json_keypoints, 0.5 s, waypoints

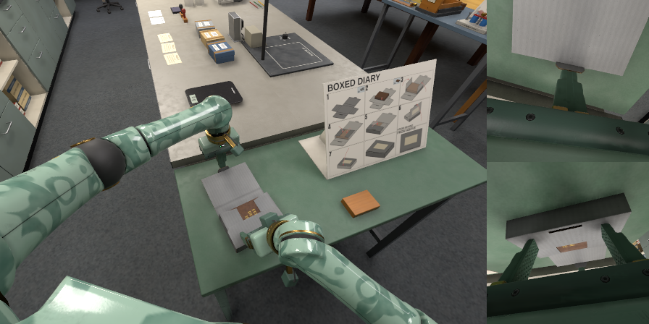R 367 41 44, 43 39 -82, -68 74 0, 90. L 549 208 42, 0 0 -100, -67 74 0, 0. Base. Camera 112 20 610, 62 17 -76, 26 -97 0
{"right": {"points": [315.8, -6.0, 142.0, 404.0, 0.3, 44.1, 330.0, 81.2, 44.0]}, "left": {"points": [548.4, 207.8, 162.3, 542.3, 215.2, 42.3, 555.8, 200.5, 42.4]}, "base": [0.0, 0.0, 0.000]}

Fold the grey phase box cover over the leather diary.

{"right": {"points": [316.7, -5.2, 135.3, 403.7, -1.0, 36.2, 330.2, 80.4, 35.8]}, "left": {"points": [537.3, 197.8, 138.5, 531.1, 205.0, 18.5, 544.5, 190.3, 18.6]}, "base": [0.2, 0.1, 0.000]}
